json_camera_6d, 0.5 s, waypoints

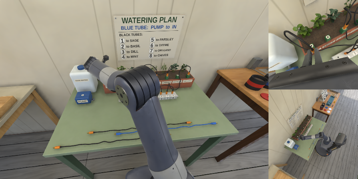R -181 -88 742, 9 13 99, 99 7 -10, 12. Base. Head -6 41. Camera 609, 0 -75 -66
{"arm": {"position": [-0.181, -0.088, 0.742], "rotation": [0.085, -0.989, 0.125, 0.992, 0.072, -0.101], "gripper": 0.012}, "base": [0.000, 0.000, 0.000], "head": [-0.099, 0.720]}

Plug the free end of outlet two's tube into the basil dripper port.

{"arm": {"position": [-0.182, -0.101, 0.781], "rotation": [0.058, -0.995, 0.075, 0.996, 0.053, -0.072], "gripper": 0.000}, "base": [0.000, 0.000, 0.000], "head": [-0.098, 0.720]}
